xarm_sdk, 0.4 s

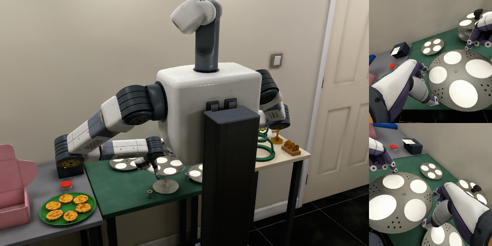R 468 -82 120, -11 24 -96, 90 44 1, 53, tips 12 1 125, 13 93 127, 7 45 63, -10 43 56, -22 42 51. L 409 67 120, 9 -24 -97, -95 -31 -1, 56, tips 11 1 125, 13 -94 126, 6 -45 63, -10 -43 56, -22 -42 51. Base. Camera -887 499 937, 84 -38 -39, -41 -91 1
right.set_servo_cartesian([468.2, -81.6, 120.5, 179.6, -15.5, 115.9])
right.set_gripper_position(467)
right.move_thumb(12.4, 1.0, 124.7)
right.move_index(13.1, 92.8, 126.9)
right.move_middle(6.7, 44.7, 62.7)
right.move_ring(-10.0, 43.0, 55.8)
right.move_little(-21.8, 41.9, 51.2)
left.set_servo_cartesian([409.1, 67.1, 119.8, -179.1, -15.0, -72.2])
left.set_gripper_position(495)
left.move_thumb(10.8, 1.5, 124.8)
left.move_index(12.9, -94.3, 126.2)
left.move_middle(6.0, -44.7, 63.2)
left.move_ring(-10.0, -43.1, 55.7)
left.move_little(-21.9, -42.1, 50.6)
base.move(0.0, 0.0, 0.0)

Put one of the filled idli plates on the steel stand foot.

right.set_servo_cartesian([466.6, -77.8, 117.3, 179.5, -15.9, 116.0])
right.set_gripper_position(339)
right.move_thumb(18.3, 8.8, 125.7)
right.move_index(15.5, 91.7, 127.0)
right.move_middle(6.7, 44.9, 63.4)
right.move_ring(-10.1, 43.3, 55.6)
right.move_little(-21.4, 41.9, 51.2)
left.set_servo_cartesian([409.2, 63.9, 116.7, -179.2, -15.3, -72.5])
left.set_gripper_position(366)
left.move_thumb(15.2, -4.8, 126.0)
left.move_index(15.3, -87.7, 127.4)
left.move_middle(6.0, -44.7, 63.1)
left.move_ring(-10.1, -43.3, 55.6)
left.move_little(-21.6, -42.1, 50.6)
base.move(0.0, -0.1, 0.0)
